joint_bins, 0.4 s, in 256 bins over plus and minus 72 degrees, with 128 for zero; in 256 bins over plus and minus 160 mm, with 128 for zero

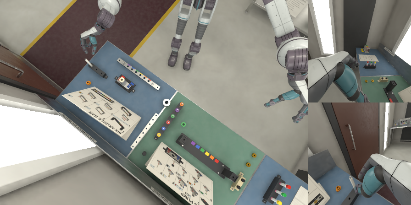R joints -2 53 19 119 12 -77 116, 579 -641 1005, 67 2 -74, 2 -100 -1, 12, tips 21 36 153, 23 81 155, 9 55 93. L joints 52 48 -9 114 19 -101 97, 743 483 1236, 62 -16 -77, -26 -97 0, 119, tips 21 14 152, 30 -130 154, 6 -130 154. Torso joints 531. Base. Camera 990 -75 2014, -18 -6 -98, -25 97 -1

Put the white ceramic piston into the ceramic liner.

126 127 131 127 128 129 127 25 128 128 128 128 128 128 128 128 128 128 128 128 128 128 128 128 255 128 128 128 128 128 128 128 128 128 128 128 128 128
